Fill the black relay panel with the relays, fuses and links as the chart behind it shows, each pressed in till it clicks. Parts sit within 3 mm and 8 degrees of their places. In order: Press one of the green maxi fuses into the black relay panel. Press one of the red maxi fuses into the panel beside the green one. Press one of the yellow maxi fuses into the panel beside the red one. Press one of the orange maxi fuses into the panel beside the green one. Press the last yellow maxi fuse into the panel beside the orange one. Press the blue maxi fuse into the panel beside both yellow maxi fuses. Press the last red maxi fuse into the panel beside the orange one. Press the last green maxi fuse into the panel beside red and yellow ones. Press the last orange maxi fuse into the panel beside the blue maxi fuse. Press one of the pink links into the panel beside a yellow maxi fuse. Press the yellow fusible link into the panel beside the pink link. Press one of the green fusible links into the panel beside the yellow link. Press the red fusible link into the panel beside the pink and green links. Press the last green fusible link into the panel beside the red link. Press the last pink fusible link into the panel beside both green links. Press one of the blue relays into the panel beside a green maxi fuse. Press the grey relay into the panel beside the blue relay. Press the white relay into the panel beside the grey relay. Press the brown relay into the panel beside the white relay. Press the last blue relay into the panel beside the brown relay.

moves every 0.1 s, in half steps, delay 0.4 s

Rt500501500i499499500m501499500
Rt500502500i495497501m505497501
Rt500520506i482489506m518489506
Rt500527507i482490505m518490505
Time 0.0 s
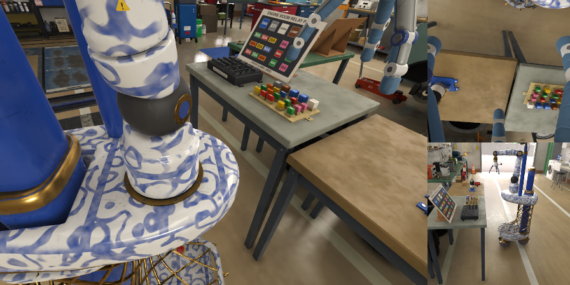C539 R553523332500600500485500599142t500418647i571541647m429541647e476458303

Rt500527506i481489504m519489504
Rt500525502i481489502m519489502
Rt500518500i481489500m519489500
Rt500514499i481489499m519489499
Rt500511498i482490498m518490498
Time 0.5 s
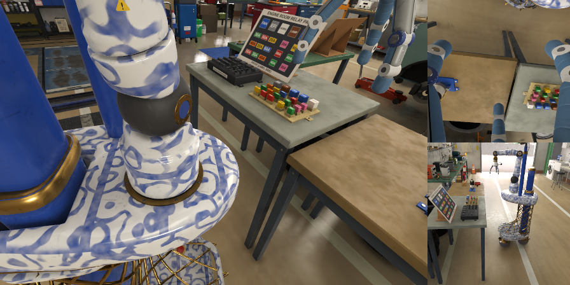C539 R553523332500600500485500599116t500434652i558533651m442533651e476458303

Rt500511496i483490496m517490496
Rt500511495i484491496m516491496
Rt500510495i486492496m514492496
Ri490494498m510494498
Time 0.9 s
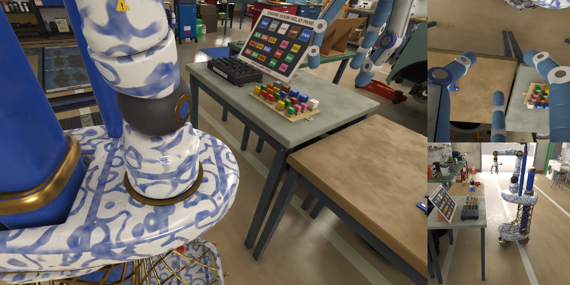C539 R553523332500600500485500599065t500460653i536520652m464520652e476458304

hold
Ri497498499m503498499 B500502501
B501507505
B502515509
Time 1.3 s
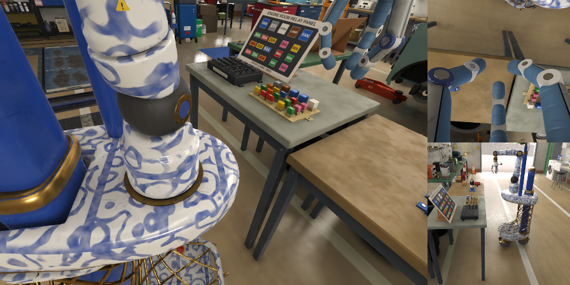C539 R553523332500600500485500599027t500474648i517510648m483510648e476458303

B502522513
B503529518
B504535522
B504540525
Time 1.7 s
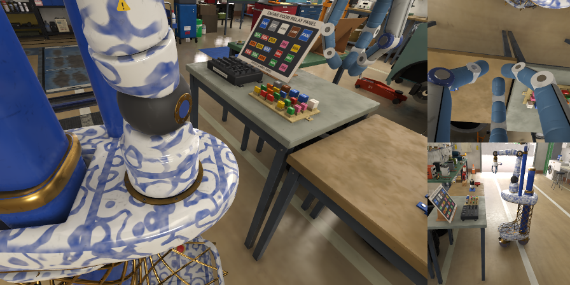C539 R553523332500600500484500599016t500477647i511506647m489506647e476458305

B504546528
B504550531
B505553533
B505556534
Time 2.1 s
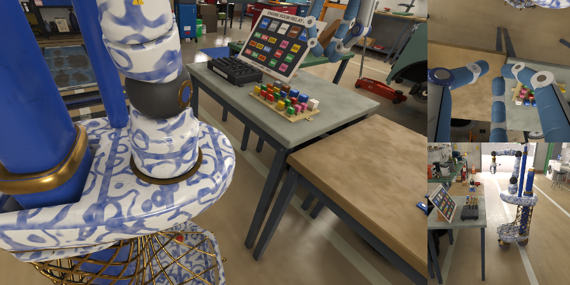C539 R552523350500600500479500598015t500477647i510506647m490506647e477458318

B505556535
B505557535
B505556534
B505554534
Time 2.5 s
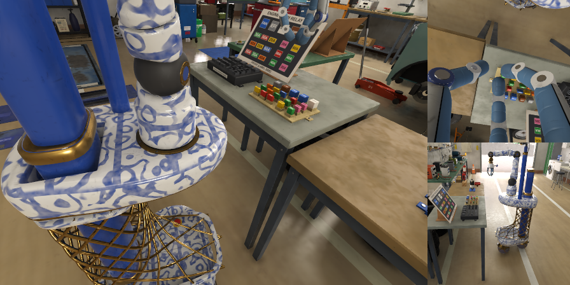C539 R547523380500600500470500595015t500477647i510506647m490506647e475458340

B505551532
B504548529
B504543526
B504537523
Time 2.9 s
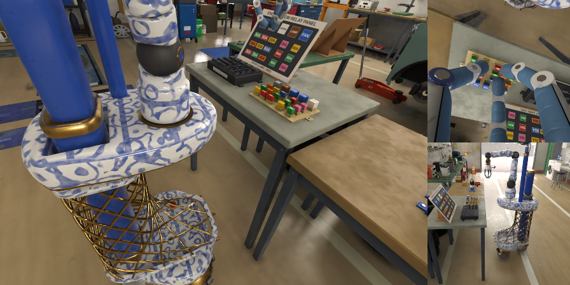C539 R538523413500600500460500592015t500477647i510506647m490506647e471458366

B503531519
B502525516
B502518511
B501510506
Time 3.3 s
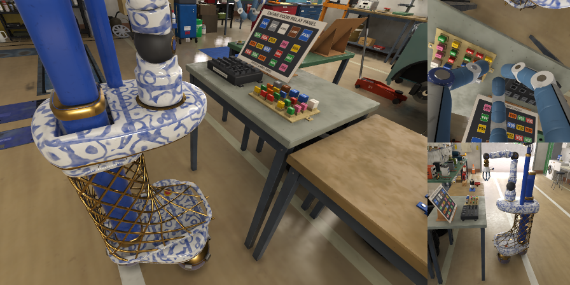C539 R528523440500600500452500588015t500477647i510506647m490506647e465458387

hold
hold
hold
hold
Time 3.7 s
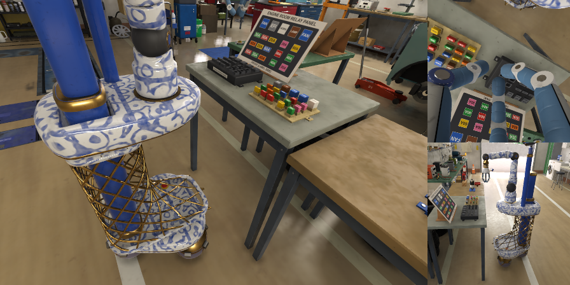C539 R522523454500600500448500585015t500477647i510506647m490506647e462458398

hold
hold
R515500498500506500500
R530500496500514500500
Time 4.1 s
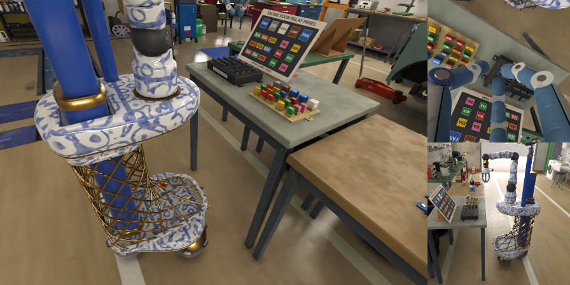C539 R521523455500600500448500585015t500477647i510506647m490506647e461458399

R545500493500524500500
R556500492500528500500
R553500491500526500500
R549500491499524498500
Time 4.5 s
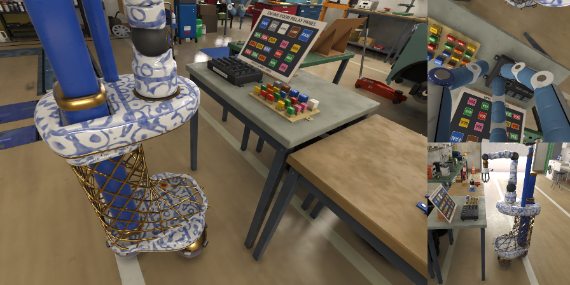C539 R523523455500600500450500587015t500477647i510506647m490506647e461458400

R544500492499522498500
R545500493500522500500
R548500494500522500500
R549500491501524497500
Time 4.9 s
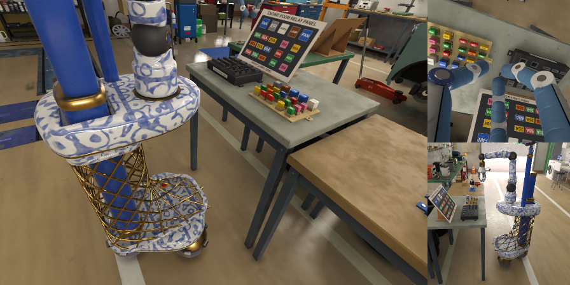C539 R534523453500600500468500595015t500477647i510506647m490506647e463456412

R549500491501524497500
R549500491500524500500
R549502491500524500500
R549506491499524498500
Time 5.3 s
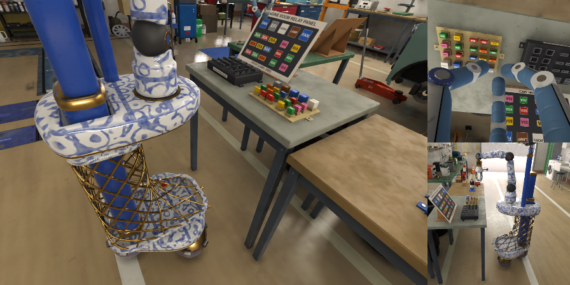C539 R545523452499600500484500599015t500477647i510506647m490506647e466457427

R549506491499524498500
R547506492500524500500
R541518491502524499500e538524531
R535530492501524497500
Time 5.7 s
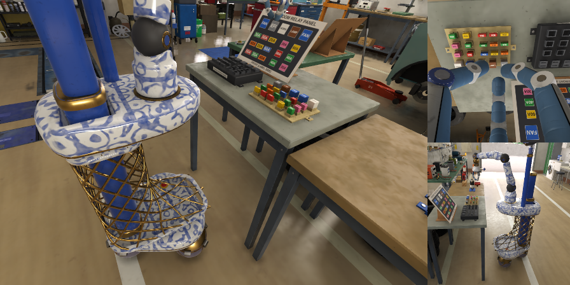C539 R555523450500600500503500600015t500477647i510506647m490506647e474460439

R532536495499524498500
R530536496500524500500
R525540494500524500500
R517544497499524498500
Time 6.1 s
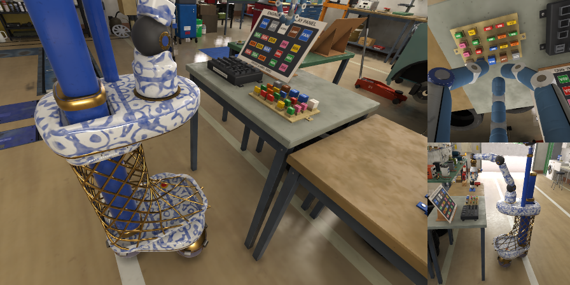C539 R564525448499600500518500598015t500477647i510506647m490506647e483466447

R512546497501524497500
R512546497502524499500
R511546498500524500500
R509548499500524500500
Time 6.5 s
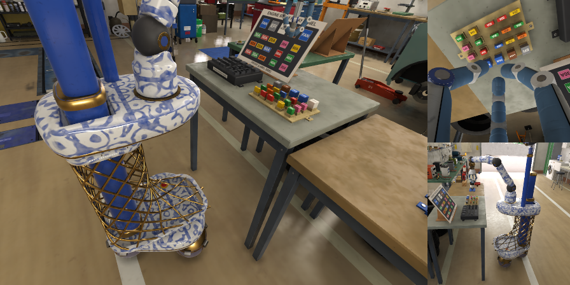C539 R571535447499600500538500592015t500477647i510506647m490506647e490471452

R506548499499524498500e513518520
R507548496499522498500e512520523
R504544500500522500500
R504542500500522500500
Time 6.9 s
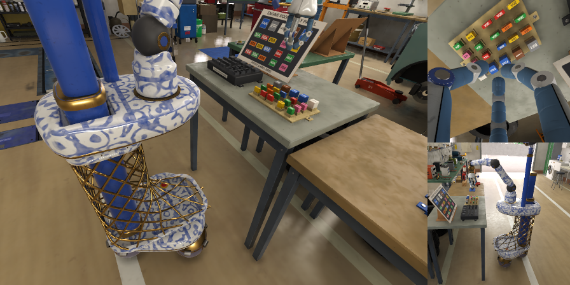C539 R573544447500600500553500585015t500477647i510506647m490506647e493474455

R502542499500520500500
R502542499500520500500
R502548499500524500500
R502554499499526498500
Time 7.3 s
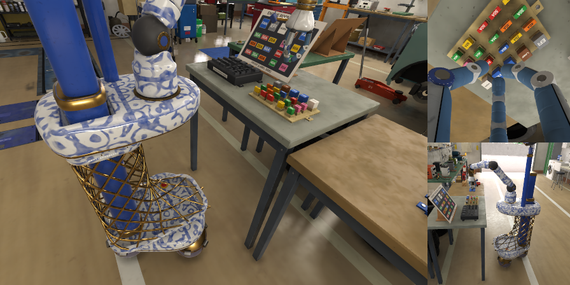C539 R575556447500600500568500573015t500477647i510506647m490506647e496478459

R500548500499524498500
R500536500500518500500e508518516
R500518500500510500500
hold
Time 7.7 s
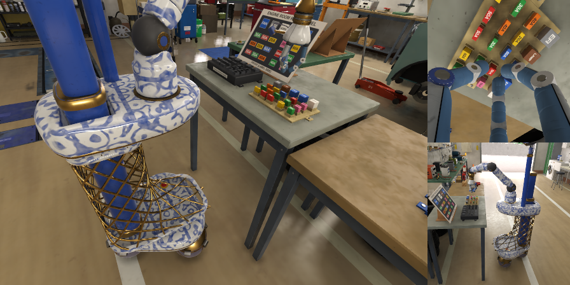C539 R575566447499600500580500560015t500477647i510506647m490506647e499482462

hold
hold
R499516498
R495532496502498499500
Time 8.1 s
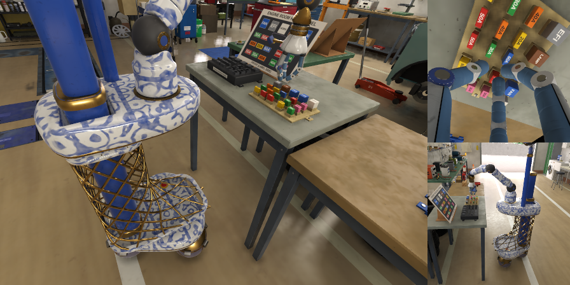C539 R575573447500600500586501551015t500477647i510506647m490506647e501485465

R495538496
R493536497500498500500
R493536497499496498500
R495536496
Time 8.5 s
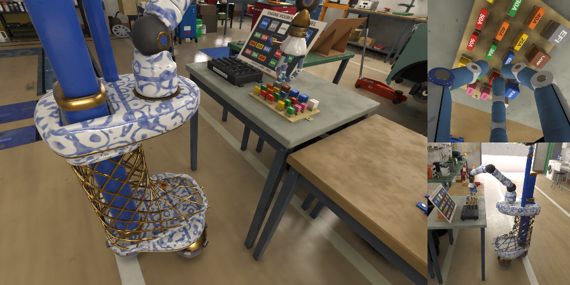C539 R575575447500600500586500551015t500477647i510506647m490506647e501486465

R496532498
R500528500e508516509
R500522500
R498518501
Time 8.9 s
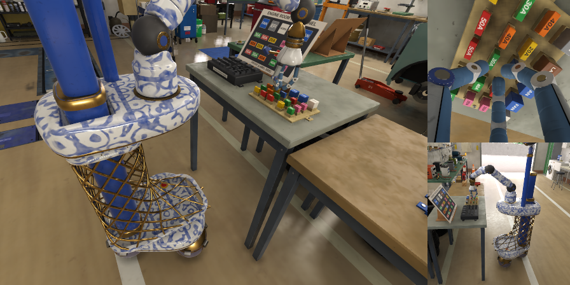C539 R574583446501600500585499553015t500477647i510506647m490506647e503487465

R500510500
hold
hold
hold
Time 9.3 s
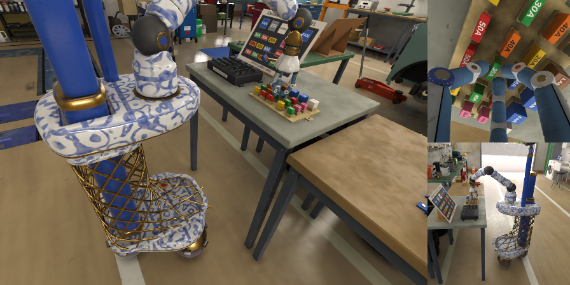C539 R574589446501600500585499553015t500477647i510506647m490506647e504490467

Rt500506500i496498500m504498500
hold
R497500499t500506500i495498500m504498500
Rt500501500i495497500m505497500
R500498500t500511495i488492492m513492492
Rt500521488i476485480m524485480
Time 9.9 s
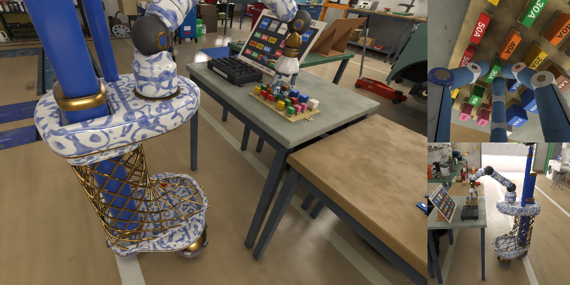C539 R574590446501600500585499553014t500478647i510505647m490505647e505491467

Rt500529482i468482468m532482468
Ri469483470m530483470
Rt500528483i469482471m531482471
hold
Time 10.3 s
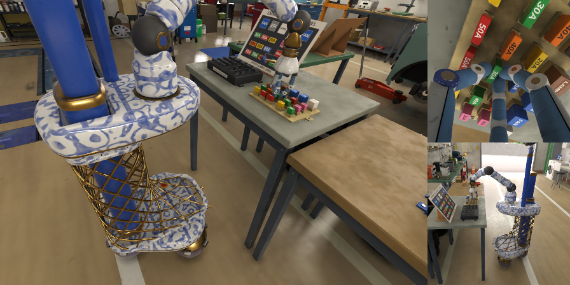C539 R574590446501600500585499553007t500481647i507504648m493504648e504490467

hold
R499500498
hold
R500500500
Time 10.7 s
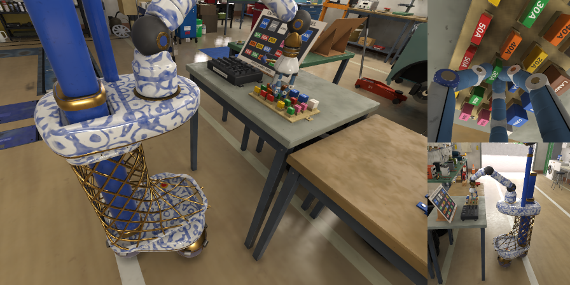C539 R574590446501600500585499553002t500484646i505503646m495503646e504490467

R500494500
R500484500
R500470500
R500454500
R495440508
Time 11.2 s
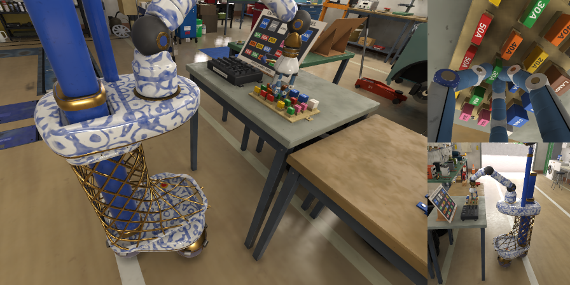C539 R574590445501600500585499553002t500484646i505503646m495503646e505490467

R490430522e466476502
R479434543
R466452568
R459474582
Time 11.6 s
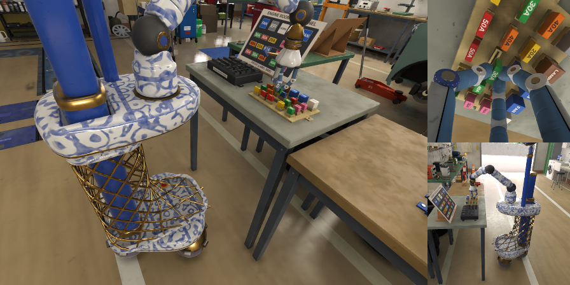C539 R574582446501600500585499553002t500484646i505503646m495503646e502487465

R456490588e450496529
R455498591e452502532
R456500588e455502525
R454500589e455504523
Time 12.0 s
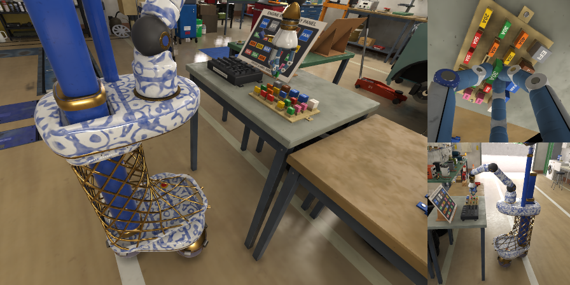C539 R568570457501600500585499553002t500484646i505503646m495503646e493482467

R454500589e460506522
R455500591e462508523
R456500588e464510522
R454500589e466514521
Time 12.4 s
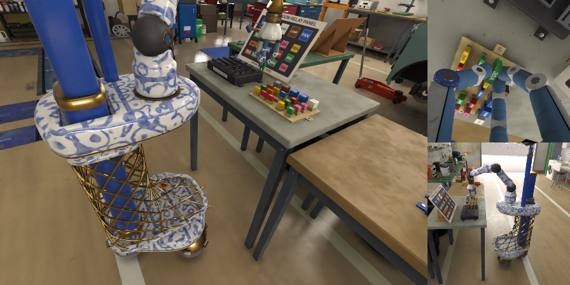C539 R558569476501600500585499553002t500484646i505503646m495503646e482481473

R455500591e469516522
R457500590e473516521
R457500590e476518522
R456500588e478522521
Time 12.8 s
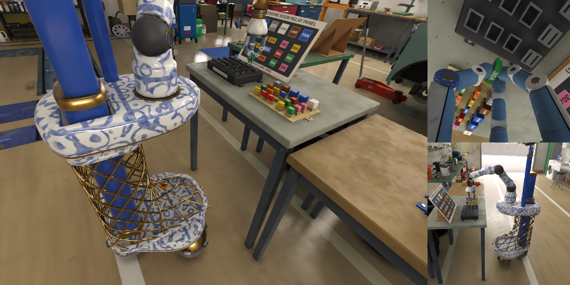C539 R547569496501600500585499553002t500484646i505503646m495503646e473483478

R456500588e480524521
R456500585e485526521
R459502582e489526521
R466506570e494526518
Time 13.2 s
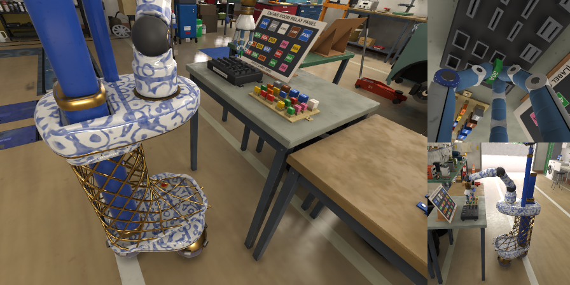C539 R537569516501600500585499553002t500484646i505503646m495503646e466487483

R473510556e496524517
R483518537
R490522518
R496518505
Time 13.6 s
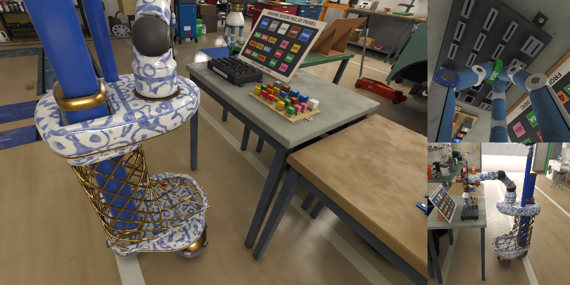C539 R527569534501600500585499553002t500484646i505503646m495503646e462493488

R500508500
hold
hold
R500506500
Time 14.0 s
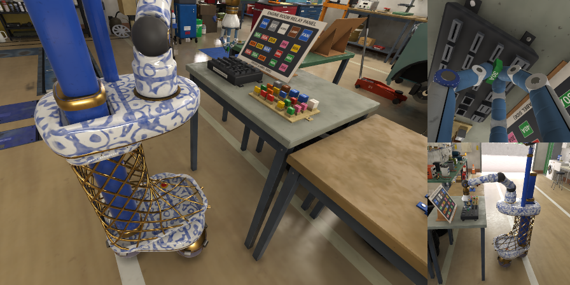C539 R524574541501600500585499553002t500484646i505503646m495503646e462497491

R499514503
R498516504499500503500
R498516504
R500512500
R500510500
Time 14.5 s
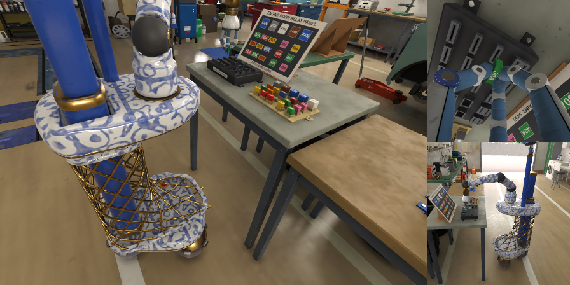C539 R524575541501600500585499553002t500484646i505503646m495503646e462498491

R500512500
R500514500
R500516500
R500522500
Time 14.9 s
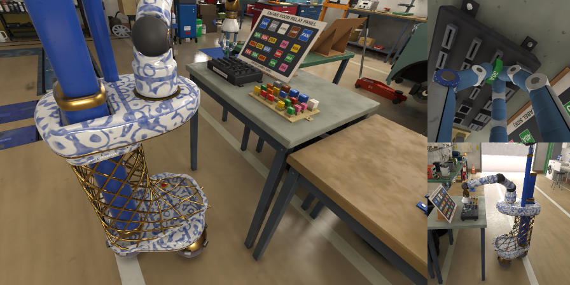C539 R524578542499600500584501553002t500484646i505503646m495503646e462499492

R502524499
R502528499
hold
R500518500
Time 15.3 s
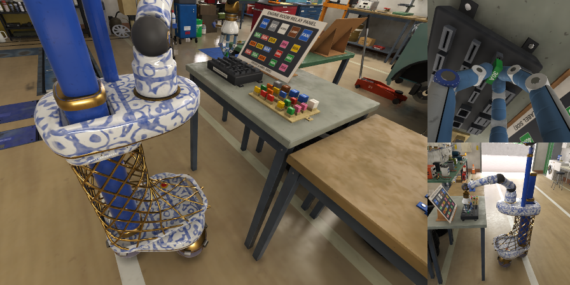C539 R523580542499600500585500553002t500484646i505503646m495503646e463500492

R500510500
R500502500
R500500500
hold
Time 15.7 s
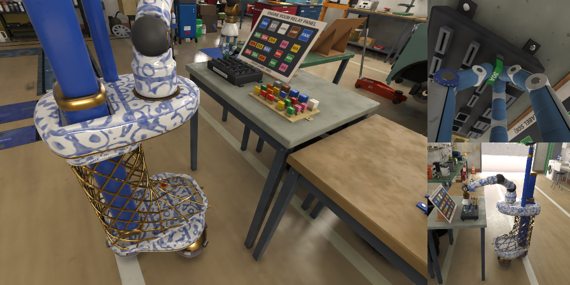C539 R523582542499600500585500553002t500484646i505503646m495503646e463501493

hold
R503498501t500523488i474485478m525485478
R503496501t500517492i481489486m519489486
Rt500513494i486492490m514492490
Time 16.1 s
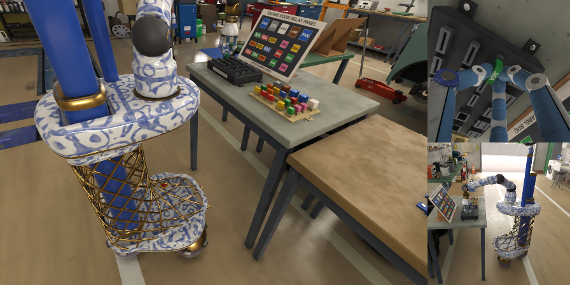C539 R523582542499600500585501553002t500484646i505503646m495503646e463501492

Rt500510496i489494493m511494493
Rt500509497i492495495m508495495
Rt500507497i493496496m507496496
Rt500499500i501501500m499500500
hold
Rt500498500m499500500
Rt500498500i501501500m499501500
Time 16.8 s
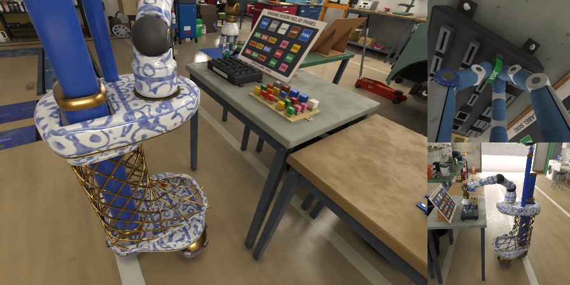C539 R524582542499600500585501553005t500482647i506503646m494503646e463500492

hold
R500500500t500498500
Ri501500500m499500500
Ri501500500m499500500
Rt500498500
Rt500499500i501501500m499501500
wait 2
R500486500i501500500m499501500
R502470496i501500500
R509464476e494482490
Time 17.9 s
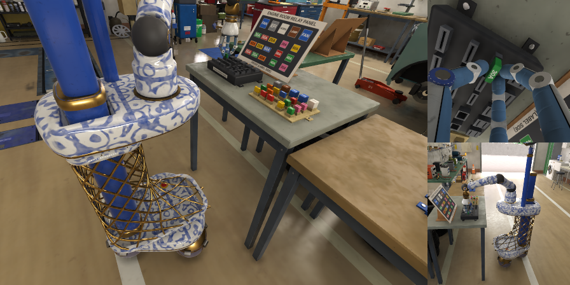C539 R524582542499600500585500553013t500477647i509505647m491505647e463500492

R517466455
R525478433
R533490416
R536496405
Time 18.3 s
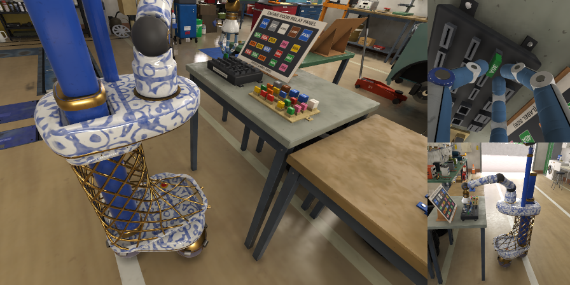C539 R524578541500600500584500554015t500476647i510505647m490506647e463499492

R536498403e508472479
R537498400
R537500400
R537500400
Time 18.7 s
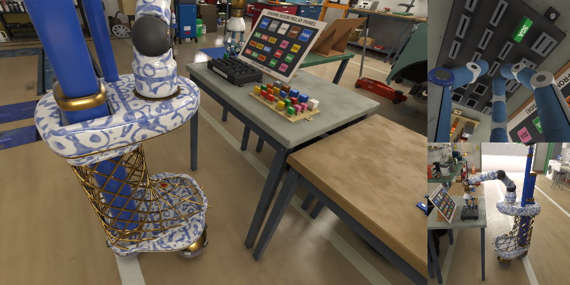C539 R530574526500600501585500553015t500476647i510506647m490506647e463492487

R540498400e524482478
R538498402
R536500403
R538500402
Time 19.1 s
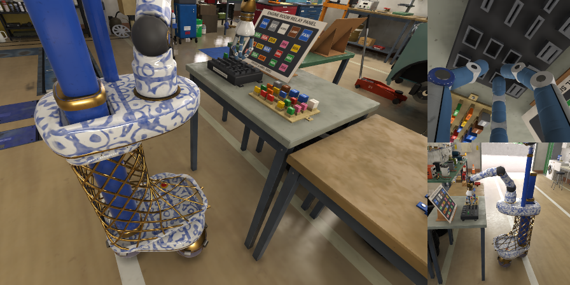C539 R539574504500600501585500553015t500476647i510506647m490506647e466485481

R538500402e536490478
R537500400499500498500e539494479
R538502402e542496477
R536514410e546502479
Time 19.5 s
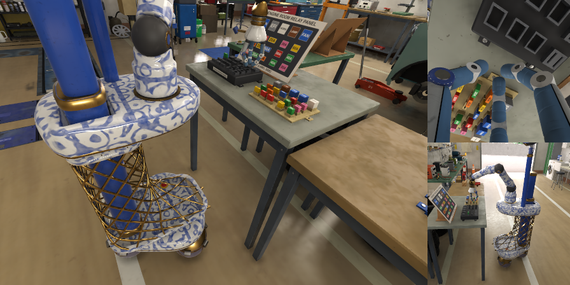C539 R548574482499600501585500553015t500476647i510506647m490506647e473481475

R531526420e549508484
R521540443
R512548467
R507546484
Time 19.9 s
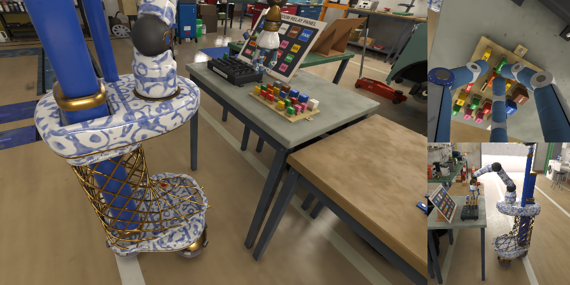C539 R556574461500600501585500553015t500476647i510506647m490506647e482479470

R501540494
R499530498
R498522501
R498512501
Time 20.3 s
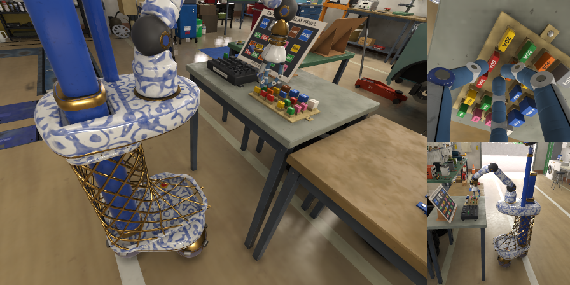C539 R561584450500600500585500553015t500476647i510506647m490506647e492481468

hold
hold
hold
hold
